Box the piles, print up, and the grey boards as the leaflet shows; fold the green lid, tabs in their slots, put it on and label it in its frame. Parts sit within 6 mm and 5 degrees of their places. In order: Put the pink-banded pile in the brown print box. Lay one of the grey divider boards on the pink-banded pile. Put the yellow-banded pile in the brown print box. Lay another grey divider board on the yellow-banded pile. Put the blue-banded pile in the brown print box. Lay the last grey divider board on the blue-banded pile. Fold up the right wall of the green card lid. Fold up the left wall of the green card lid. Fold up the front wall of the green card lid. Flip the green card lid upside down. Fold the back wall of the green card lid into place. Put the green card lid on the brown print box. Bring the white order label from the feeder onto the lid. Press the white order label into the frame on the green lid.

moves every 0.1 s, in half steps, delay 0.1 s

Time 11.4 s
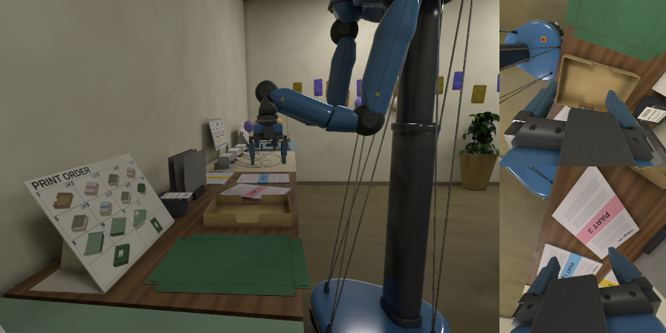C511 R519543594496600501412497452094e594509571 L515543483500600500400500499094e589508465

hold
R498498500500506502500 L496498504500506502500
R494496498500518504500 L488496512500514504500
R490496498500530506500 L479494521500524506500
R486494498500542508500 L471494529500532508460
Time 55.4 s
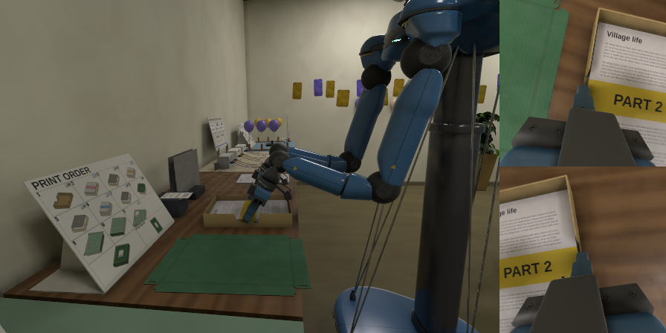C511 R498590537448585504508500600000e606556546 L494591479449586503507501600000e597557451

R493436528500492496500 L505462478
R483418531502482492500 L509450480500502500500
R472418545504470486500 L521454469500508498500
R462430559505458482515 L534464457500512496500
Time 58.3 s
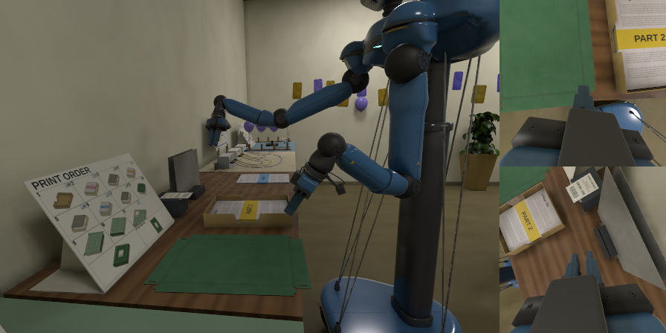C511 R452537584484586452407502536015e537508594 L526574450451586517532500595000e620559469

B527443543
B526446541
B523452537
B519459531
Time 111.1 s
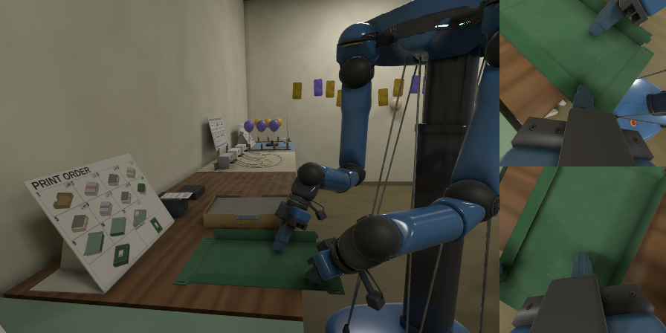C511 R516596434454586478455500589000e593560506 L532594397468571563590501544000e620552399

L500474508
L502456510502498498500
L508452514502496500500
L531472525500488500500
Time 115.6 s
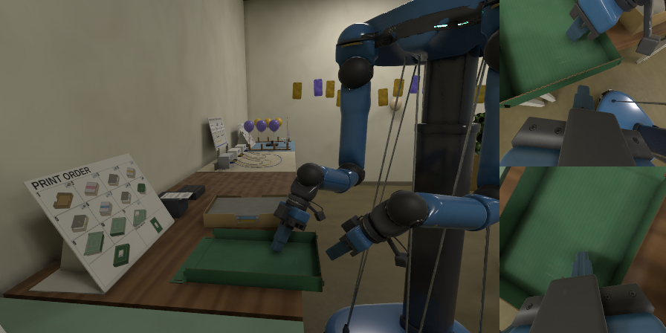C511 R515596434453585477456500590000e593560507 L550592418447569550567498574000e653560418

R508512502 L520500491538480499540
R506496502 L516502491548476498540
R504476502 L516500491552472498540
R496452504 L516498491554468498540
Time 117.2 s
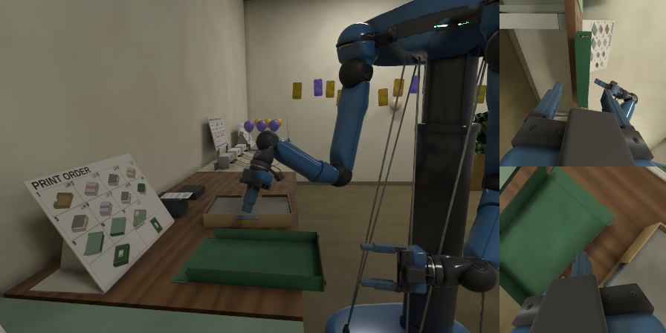C511 R494575459467589468432501573000e581558503 L565593406403501524502401514075e675554437

R475492527498490504500 L508502492522486497500
R487496514 L504502496512492500500
R496498504
hold
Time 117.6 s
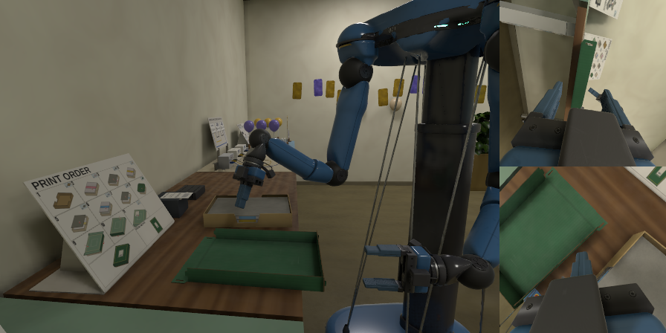C511 R489574464468588466427500569000e577558504 L566593404401500515500400500075e679553438

hold
hold
hold
B501495500
B505484500
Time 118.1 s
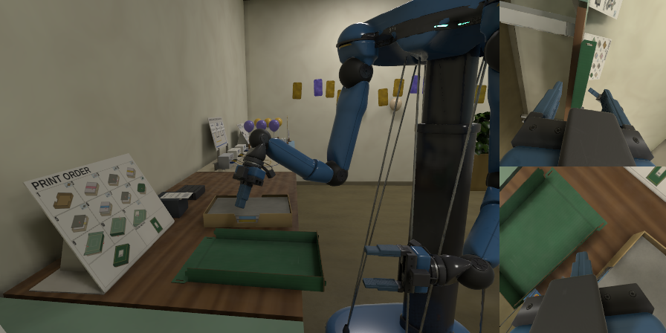C511 R489574464467588466428500569000e577558504 L566593404401500515500400500075e679553438

B511470499
B514462499
B513463499
B509473500
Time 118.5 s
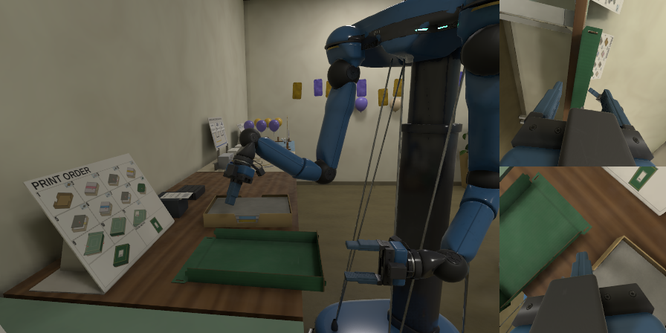C511 R478574473467588466428500569000e568558511 L555593413401500515500400500075e669553446

hold
hold
hold
L504500498500500500500
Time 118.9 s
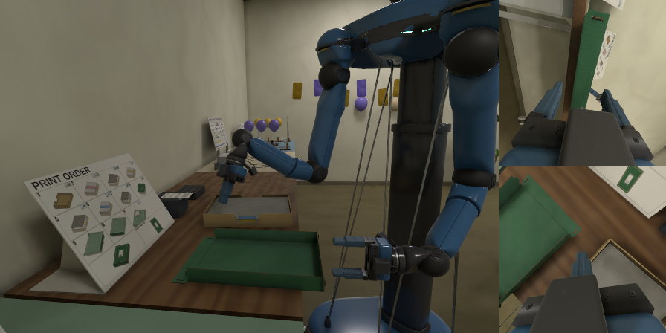C511 R475574476467588466428500569000e562558516 L551593417401500515500400500075e664553450

hold
hold
hold
hold
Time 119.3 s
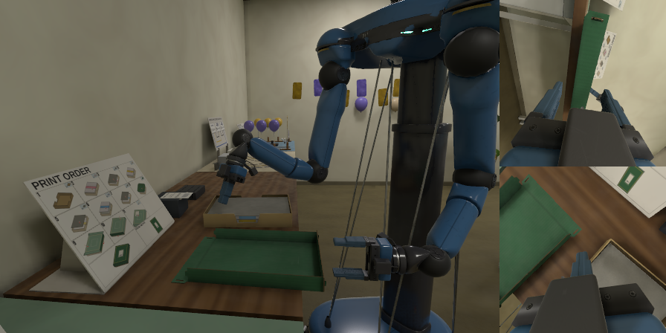C511 R474574477468588466428500569000e563558516 L551593417401501515500400500075e664553450

hold
hold
hold
hold
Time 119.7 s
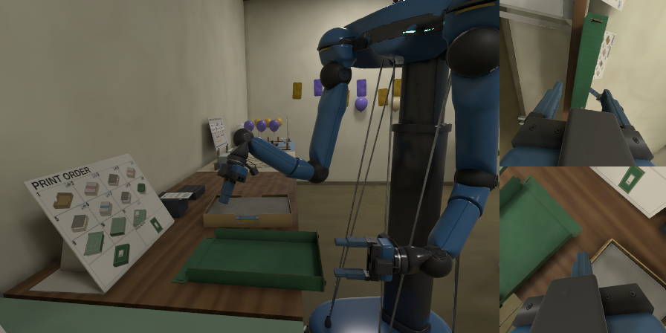C511 R475574476467588466428500569000e563558516 L552593416401500515500400500075e664553450

hold
hold
hold
L478498501500502500500
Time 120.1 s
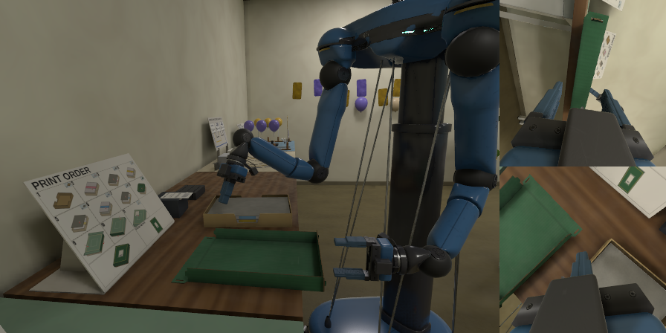C511 R475574476467588466428500569000e563558516 L551593417401500515500400500075e664553450

L456498504
L448498506500502500500
L450498508
L452500508
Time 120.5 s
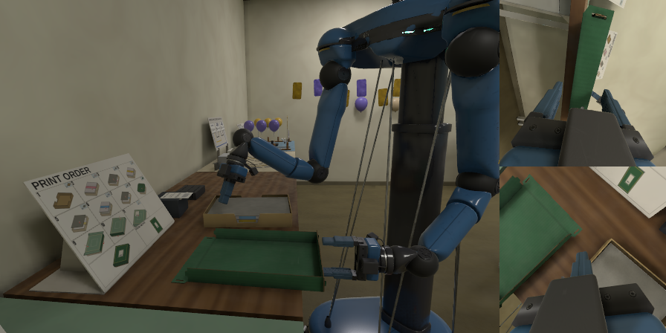C511 R474574476467588466428500569000e563558516 L542593418401500516500400500075e662555444

L456500508
L474500505
L494500502500500500461
L500498500
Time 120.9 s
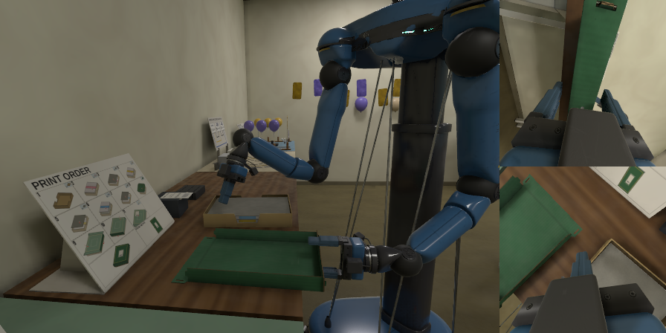C511 R474574476467588466428500569000e563558516 L535593419401500516500400500075e658557439

hold
hold
hold
hold
hold
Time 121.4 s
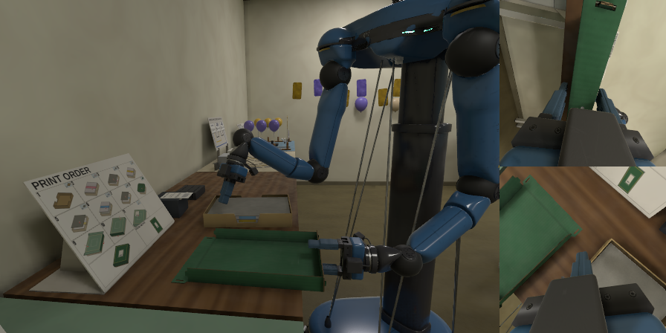C511 R475574476467588466428500569000e563558516 L535593419401500516500400500050e658557439

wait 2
L500500500500500500492
L500496500
L500476500502500500500
L502456500508500500500
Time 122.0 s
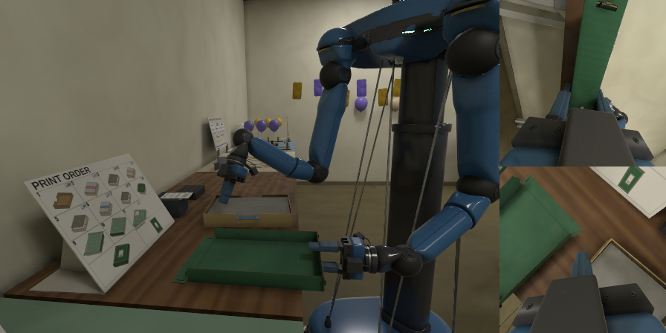C511 R475574476467588466428500569000e563558516 L535593419401500516500400500043e658557439

L502448500522500497500
L500446500536500495500
L500440500550500494500
L500438500560500492500
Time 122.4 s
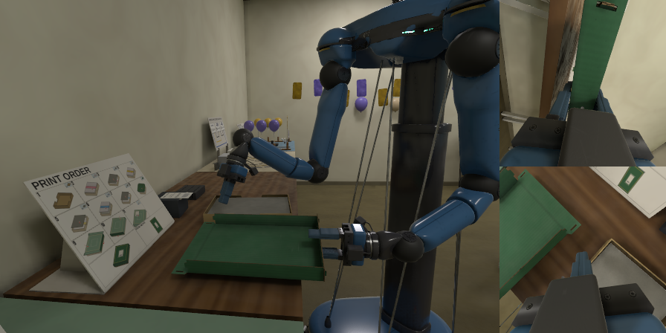C511 R475574476467588466428500569000e563558516 L535582419401500516497401484043e662556440

L500438500572500491500
L500438500580500489500
L500446500586500489500
L500456500586500489500
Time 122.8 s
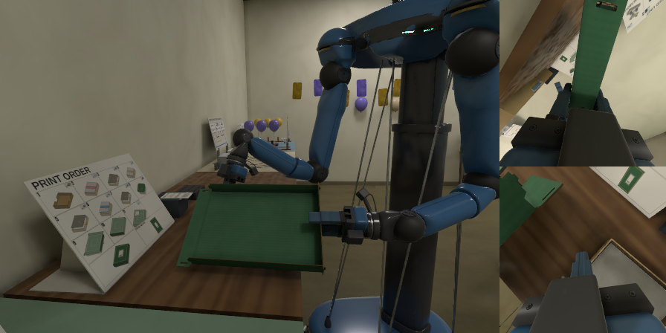C511 R475574476467588466428500569000e563558516 L535569419401500516489423437043e665554442

L500466500586500489500
L500476500588500487500
L500488500588502487500
L500498500586502489500
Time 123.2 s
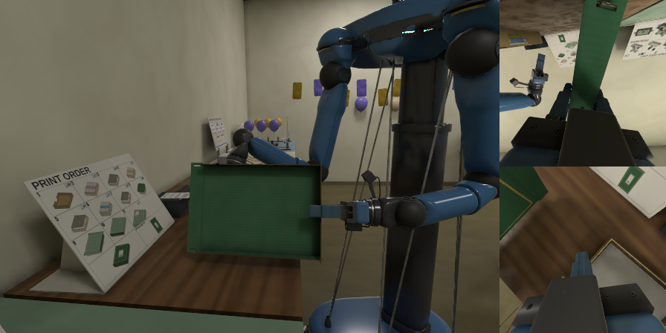C511 R475574476467588466428500569000e563558516 L535561419401500516484479404043e666554442

L500510500586500487500
L500520500586500487500
L500530500586500487500
L500542500586500487500
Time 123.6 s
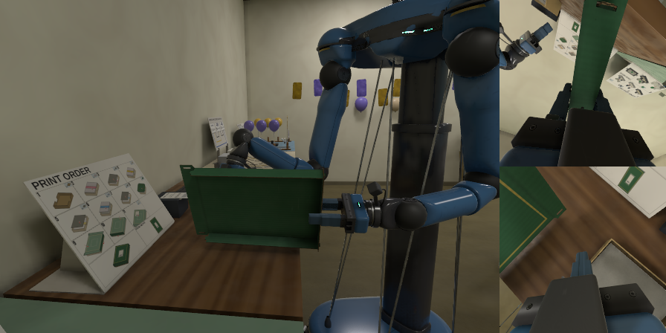C511 R475574476467588466428500569000e563558516 L535563419401500517485543411043e665554442

L500552500584500487500
L500558500580500487500
L500560500572500487500
L502558500560500490500
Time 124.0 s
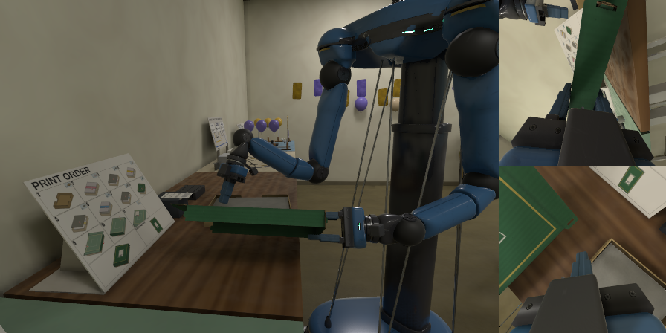C511 R475574476467588466428500569000e563558516 L535574419401500516492589455043e664555441

L502552500548500492500
R500500496500498500500 L500544500538500495500
R493504480500492496500 L500538500526500495500
R483508459500484494500 L500534500516500497500
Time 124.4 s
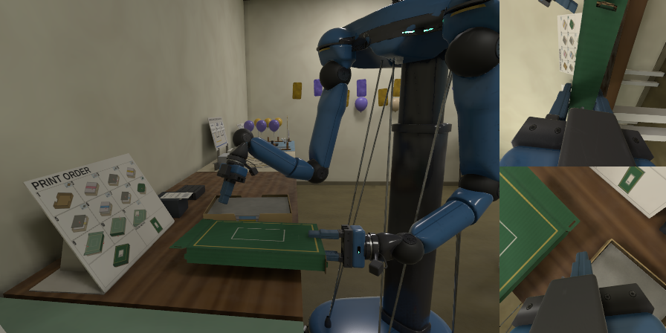C511 R474574476468588466427500569000e562558516 L535586419401500516498600492043e661556440

R474512437500476490500 L500534500
R469514421500470488500 L500532500502500500500
R467514413500468488500 L500518500
R465514413498466486500
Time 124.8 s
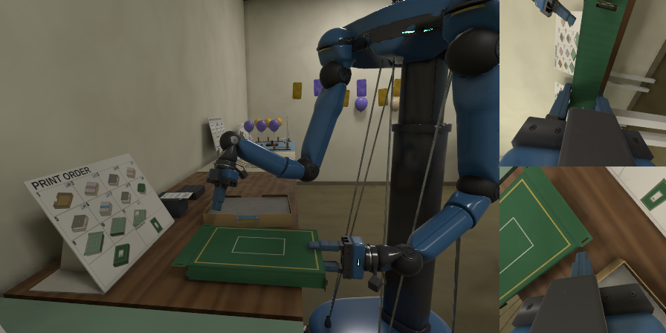C511 R469577463480590461417506555000e551554511 L535593419401500516500600500043e658557439

R465514413496466486500 L500500500
R465514413496470488500
R467512415496472488500
R469512423496474488500
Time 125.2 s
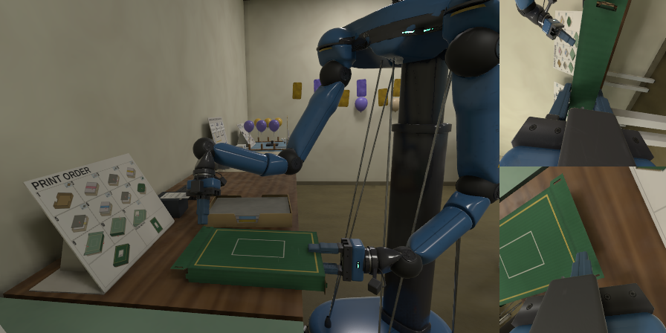C511 R461580444500590457407516533000e533543501 L535594419401500516500600500043e658557438

R474510437496480490500
R480506453496486494500
R489502474496492498500
hold
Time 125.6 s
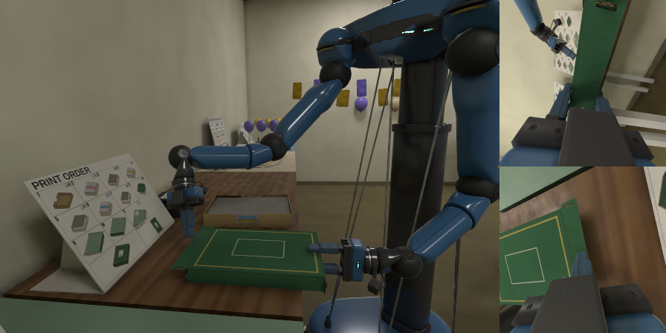C511 R455583430514588455405524517000e519528491 L535594419401500516500600500043e658557438

hold
hold
R500516498
R500532494
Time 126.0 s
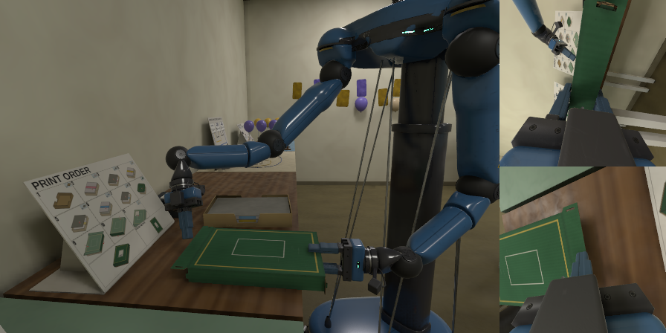C511 R455583429515588454404524516000e518527491 L535594419401500516500600500043e658557438

R502536494
R504532496
R510530498
R514528498
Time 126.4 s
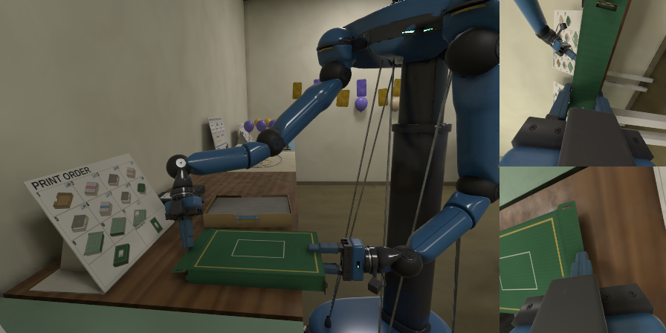C511 R455589428515588454404524516000e517525490 L535594419401501516501600500043e658557439

R520526497
R522520497
R524514497
R526508497
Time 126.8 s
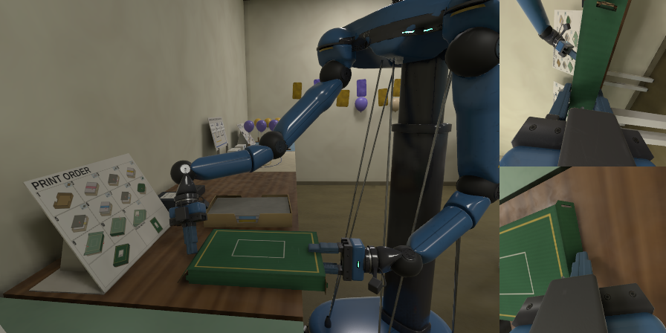C511 R458593428514588454404524516000e520528490 L535594419401501516501600500043e658557439

R528504495
R528504495
R528506495
R530504495 L492498502500502500500
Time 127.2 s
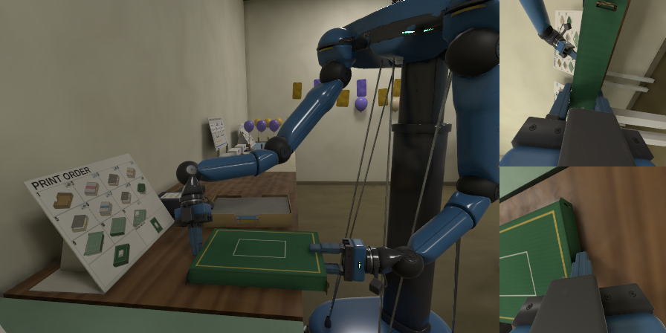C511 R461594427513588454404522517000e524533491 L536594419401500516500600500043e658557439

R524504497
R520506497 L488498500
hold
hold
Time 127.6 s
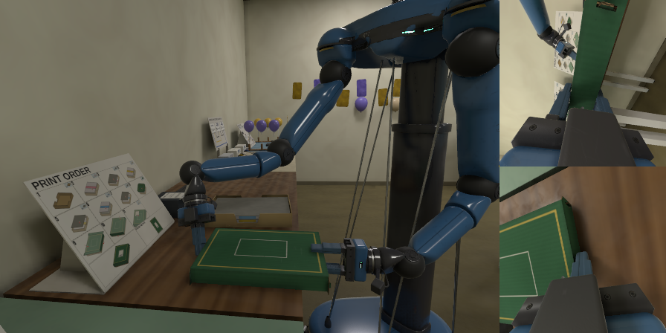C511 R463594427512588454404522517000e526535491 L537594419401500516500600500043e659556439

R510504498
R502502498
R494502498
R490500500 L490498500500500500532
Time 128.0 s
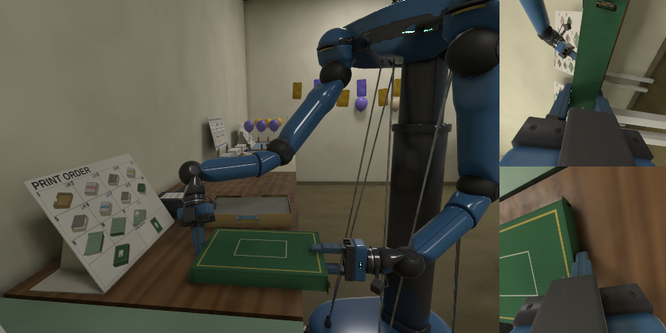C511 R463594427513588455404523516000e525534491 L536594419401500516500600500043e658557439

R488494502
R488486502
R490474502
R492470502 L506500500
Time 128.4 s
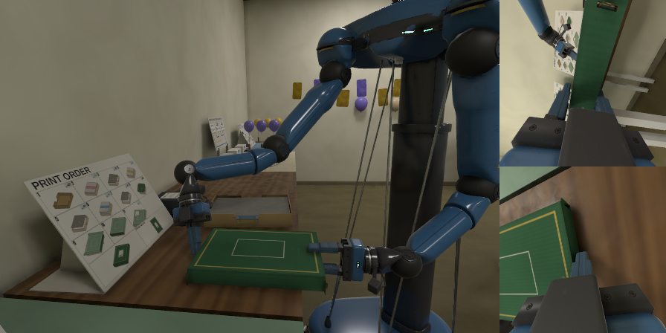C511 R460593427514588454404524516000e522531490 L535594419401500516500600500053e658557438

R494470500 L526500497
R496470500 L548500494
R502470500504502500500 L564500492498502500500
R508468500506506500500 L564498490492502502500
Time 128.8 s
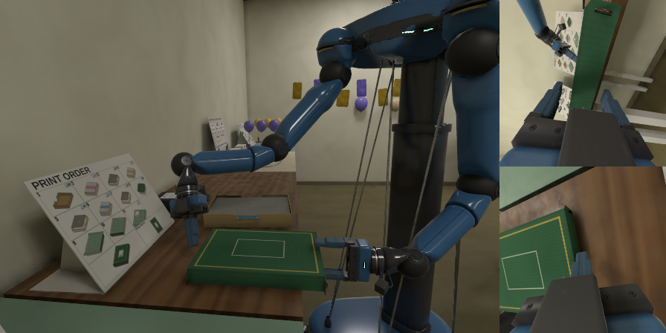C511 R459586427514588454404524516000e521530491 L540594418401500516500600500075e660556442

R514468498506506500500 L544494486480504503500
R514470498508506500500 L521492485464508505500
R516474497510510500500 L503490484450512508500
R522482495510512500500 L495488482442514510500
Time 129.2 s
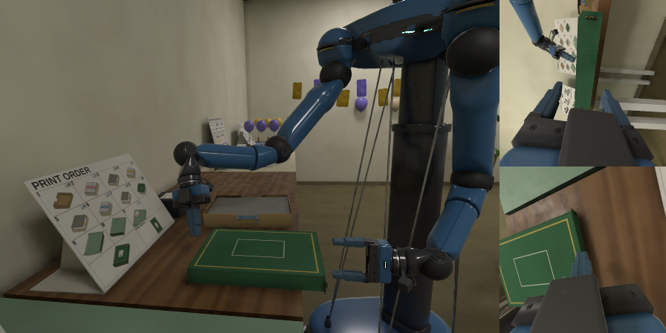C511 R461579427512590458405523522000e524532490 L550593415402501520497599485075e660554450

R530490495512514500500 L493486480438516510500
R534494495514516500500 L491486480438516510500
R536496495516518499500 L491488480436516512500
R534498495516518501500 L491488480436518512500
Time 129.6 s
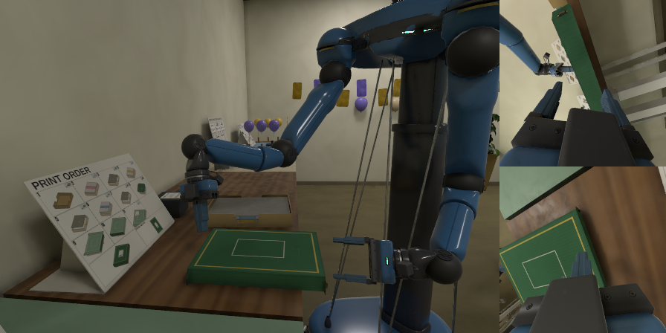C511 R467576426508594466408521534000e529535488 L549590411405504530486581443075e654556448

R534496493512520504500 L491488478438518512500
R536496493512522504500 L491488476438518512460
R536496495512522506500 L491488476438518512460
R536498495510522506500 L491488476438518512460
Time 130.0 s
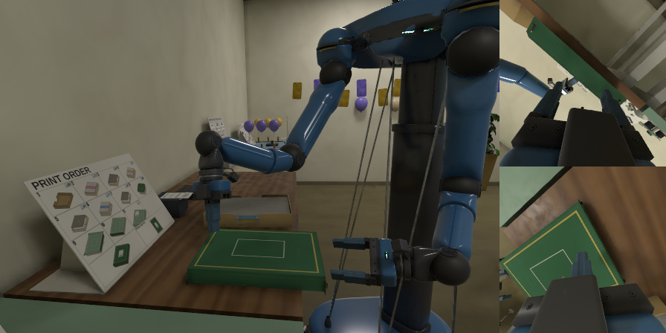C511 R474576424502597475415515550000e535539486 L547588406409511539469544416075e648558443

R536496495510522506500 L489488474438518514460
R536496493510522506500 L489490474438520514460
R534496493506522508500 L489490472438522512460
R534498495506522508500 L487488470438522512471
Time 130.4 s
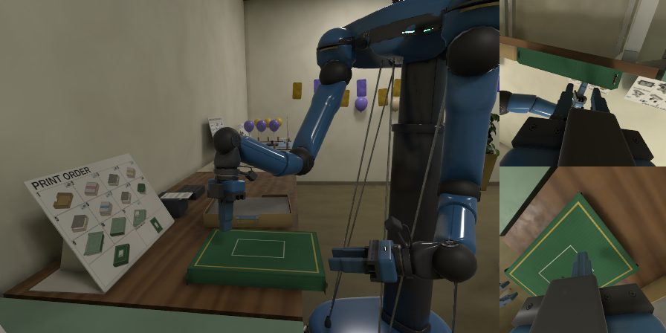C511 R482575423494598483424506565000e542542485 L545585401413521545454498411029e643559438

R534496493506522508500 L487488468438522514500
R534496493504522510500 L487490468440524512500
R534496493502522510500 L485490467440524512500
R532496493502522510500 L483488467440526512500
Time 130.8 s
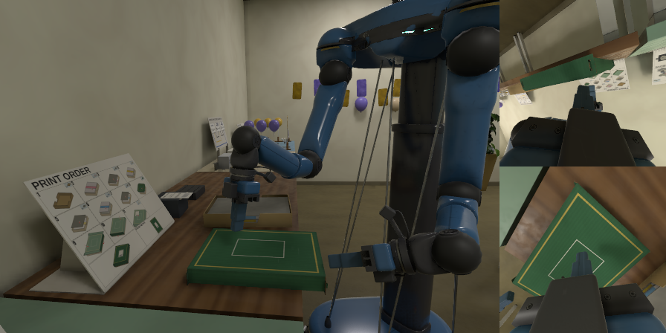C511 R490574421484598489436498577000e548545484 L542583394418534546443454432000e638560430

R532496493500522510500 L483488465440528510500
R532494493498524512500 L483488461440528510500
R532496495498522512500 L483490459442528510500
R532496493498522510500 L481490459442530508500
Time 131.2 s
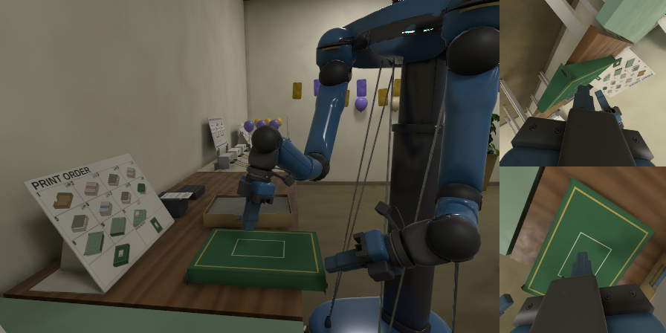C511 R497573420475596493451493587000e555547484 L538581386424548544438426473000e632559423

R530494493496522510500 L480488457442532508500
R530496493496522510500 L478488455442532506500
R530496493496522510500 L478488453442532504500
R528494493494520510500 L478488451442532504500
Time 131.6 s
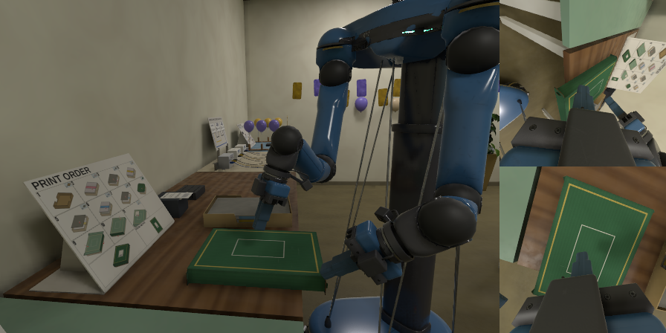C511 R504572418466594496467492594000e560549484 L533578376430561538443421522000e625558414

R526496495494518510500 L476488449444534502500
R524498497494516508500 L476486449444536500500
R520496495494514508500 L474486447444538498500
R520496495494514508500 L472486443446538496500
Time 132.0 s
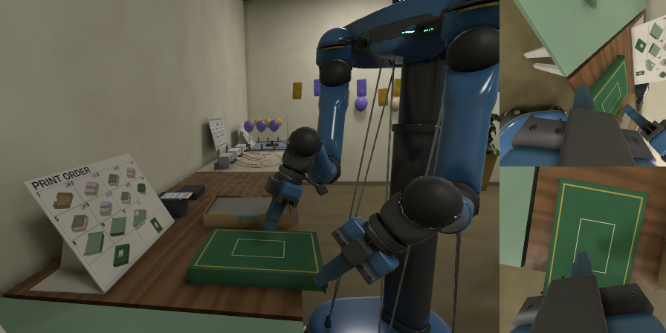C511 R509572417459591498481494598000e564550485 L528576365437573526457439567000e617554407

R518498495494512508500 L472486441448538494500
R516498495494510506500 L474486441448536494500
R514496498496510504500 L476486447452534494500
R512496498496508504500 L478486455460530491500
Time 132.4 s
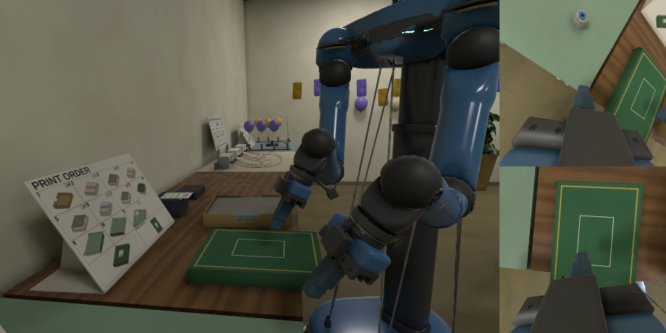C511 R513571416453588498491498600000e567551485 L522573352445583511480474594000e607549399

R510498498496508504500 L483488465470522493500
R508498498498508504500 L487492476478514497500
R506498498 L494496488488508498500
L500498496
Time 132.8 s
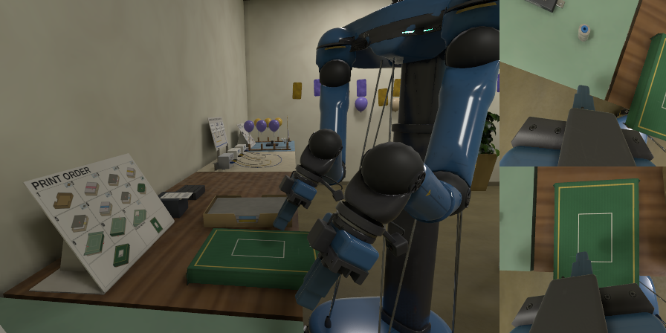C511 R515571415450587499498500600000e569551485 L517571344450587500497498600000e602546396

hold
hold
B499499499
B493495495
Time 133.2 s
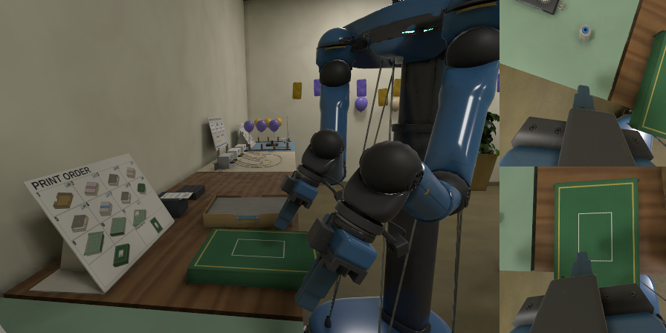C511 R516570415450587499498499600000e569551485 L517571344450587499498500600000e602546396

B481489486
B468481477
B459476470
B454473466
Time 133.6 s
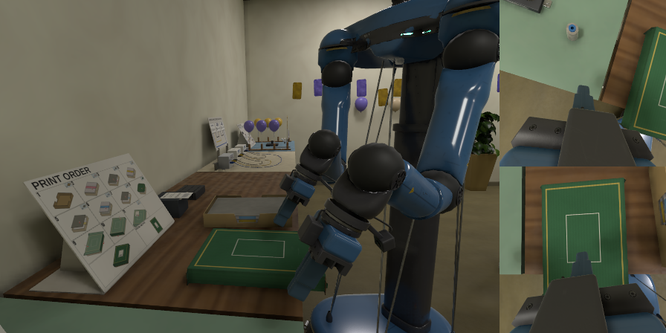C511 R516571426450587502502499600000e573551495 L515572355450587502502499600000e602546405

B454474466
B459476469
R500502494500500500500 B468481475
B479488484
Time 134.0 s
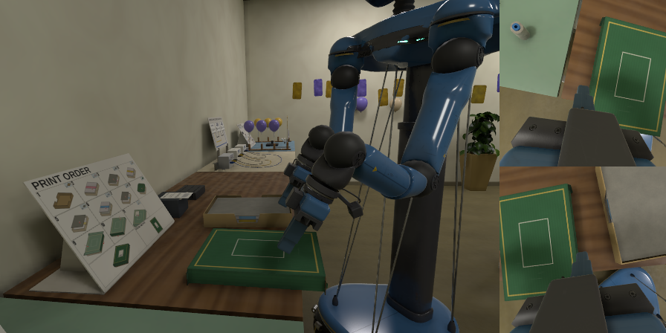C511 R523570459450587506512500599000e585551520 L515570389450587506512500599000e605546428

L498504494500500500500
hold
L496506494
hold
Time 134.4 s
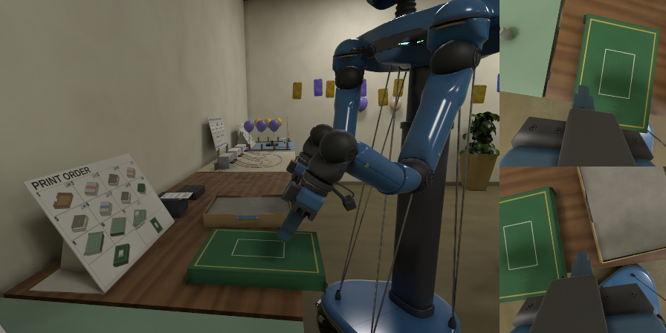C511 R526570467450587507515500599000e589551527 L515570397450587507515500599000e607546434

hold
hold
hold
hold
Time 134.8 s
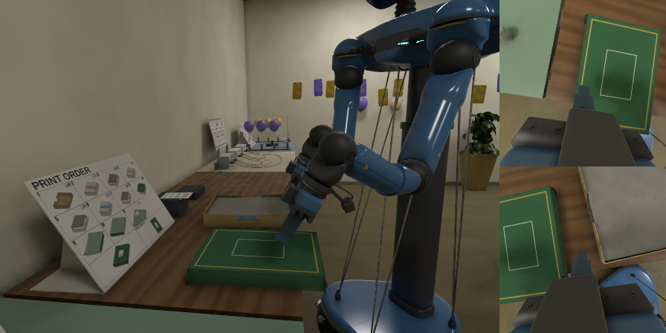C511 R525570467451587507515500599000e589551527 L515570396451587507515500599000e607546433

hold
hold
hold
hold
